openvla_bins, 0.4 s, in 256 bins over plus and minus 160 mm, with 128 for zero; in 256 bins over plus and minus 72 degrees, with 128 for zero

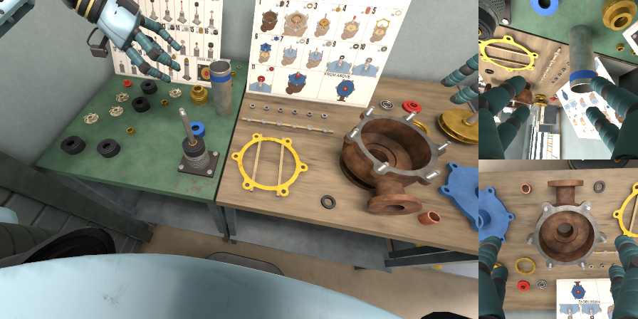R 365 -89 256, 0 53 85, -98 -18 11, 112, tips 19 -66 131, 19 66 131, -19 66 131, -19 -66 131. L -156 -223 434, 65 32 69, -16 -83 54, 65, tips 19 40 131, 19 -41 131, -19 -40 131, -19 40 131. Base. Camera 1291, 0 -53 -85

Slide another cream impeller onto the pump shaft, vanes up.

128 128 128 128 128 128 255 128 128 128 128 128 128 128 128 128 128 128 128 102 106 209 128 123 118 147 128 128 128 128 128 128 128 128 128 128 128 128 128 128 128
